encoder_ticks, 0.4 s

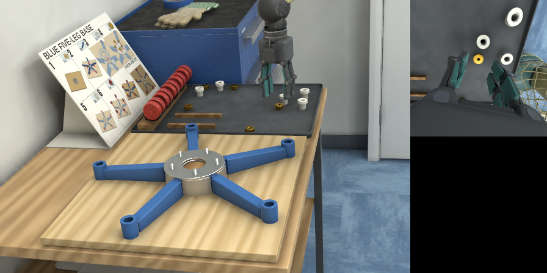R joints 148 58 2 117 -77 -49 -37, 577 -492 68, 0 1 -100, -93 36 0, 50. Torso joints 621. Base. Camera 481 1058 657, 18 -89 -42, -98 -15 -10
3736,2710,2073,3385,1175,1485,1633,50,621,0,0,2048

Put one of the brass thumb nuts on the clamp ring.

3731,2709,2073,3379,1177,1483,1627,37,621,0,0,2048
